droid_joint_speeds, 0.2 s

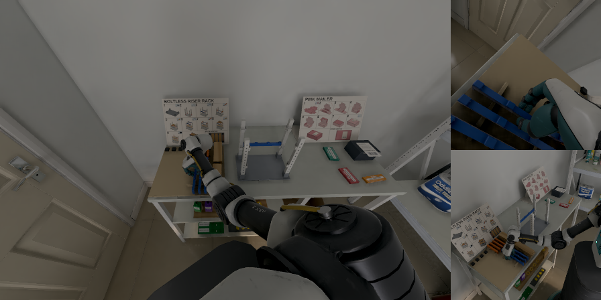R joints 37 -2 64 21 -87 -58, 560 -163 40, -10 -17 -98, 49 85 -19, 14, tips 15 32 124, 23 61 126, 7 61 126, -10 40 66, -21 39 59. Torso joints 457. Base. Camera 61 -46 712, 59 -37 -71, -53 -85 0

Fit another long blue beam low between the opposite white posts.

[0.00, 0.00, -0.03, 0.00, 0.03, -0.01, 0.94, 0.000, 0.000, 0.000, 0.000, -0.017, 0.001, 0.000, -0.007, 0.001, 0.000, 0.000, 0.000, 0.000, 0.000, 0.000, 0.000, 0.000, 0.000, 0.00]
